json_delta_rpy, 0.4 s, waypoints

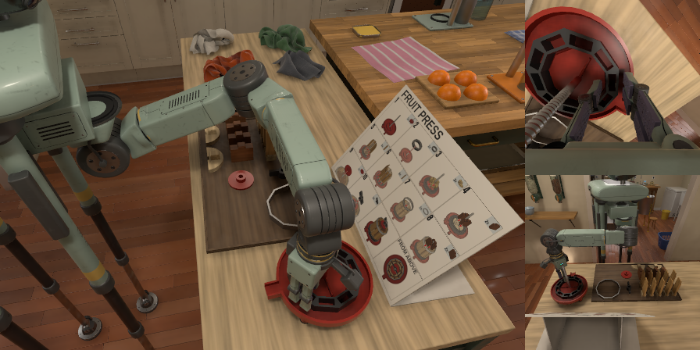R 509 -460 79, 0 0 -100, -90 -43 0, 34. Base. Camera 301 -699 702, 30 64 -71, 91 -42 0

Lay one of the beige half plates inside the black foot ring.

{"arm": {"position": {"x": -22.4, "y": 121.1, "z": 13.1}, "rotation": {"roll": 2.3, "pitch": 1.0, "yaw": 10.0}}, "base": {"forward": -0.1, "left": 0.1, "turn_left": 0.0}}
